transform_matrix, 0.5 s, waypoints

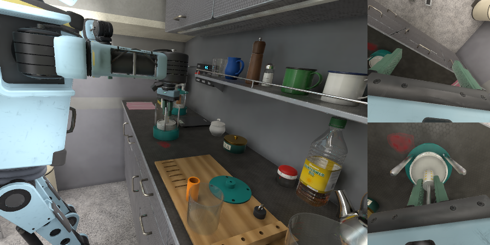R 526 -60 128, 0 0 -100, -22 98 0, 22. L 310 179 288, 0 0 -100, 0 100 0, 110. Base. Camera -44 -810 402, 64 70 -32, 75 -66 8
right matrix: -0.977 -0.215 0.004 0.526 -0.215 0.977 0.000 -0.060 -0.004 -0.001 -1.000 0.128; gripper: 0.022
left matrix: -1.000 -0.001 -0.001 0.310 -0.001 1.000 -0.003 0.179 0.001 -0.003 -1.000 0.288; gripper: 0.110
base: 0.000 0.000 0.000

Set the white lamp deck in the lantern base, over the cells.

right matrix: -0.976 -0.216 0.004 0.525 -0.216 0.977 0.000 -0.060 -0.004 -0.001 -1.000 0.128; gripper: 0.039
left matrix: -1.000 -0.001 -0.001 0.309 -0.001 1.000 -0.003 0.179 0.001 -0.003 -1.000 0.288
